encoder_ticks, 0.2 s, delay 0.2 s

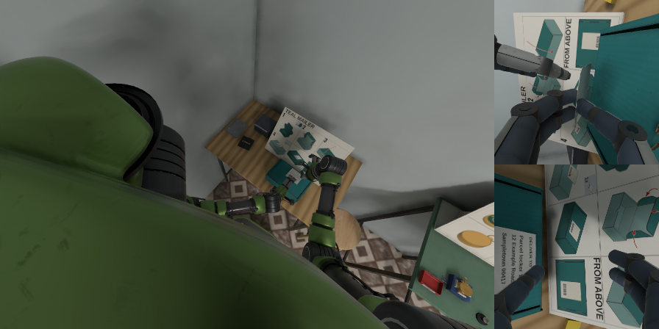R joints -16 6 95 15 -99 11, 562 -44 176, 59 27 -76, 80 -7 60, 75, tips 0 -47 146, 12 45 147, -12 46 147. L joints -47 -16 96 -26 -54 48, 457 -9 140, 95 -16 -26, -26 5 -97, 0, tips 0 6 144, 12 -6 146, -12 -6 146. Torso joints 791. Base. Camera 85 32 974, 35 22 -91, 53 -85 0
1871,2113,3127,2219,918,2176,75,0,-47,146,12,45,147,-12,46,147,1509,1871,3140,1755,1428,2592,0,0,6,144,12,-6,146,-12,-6,146,791,0,0,2048

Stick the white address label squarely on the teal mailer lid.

1871,2112,3127,2220,918,2176,76,0,-47,145,12,46,147,-12,46,147,1510,1872,3140,1762,1433,2582,0,0,-6,138,12,6,140,-12,6,140,791,0,0,2048
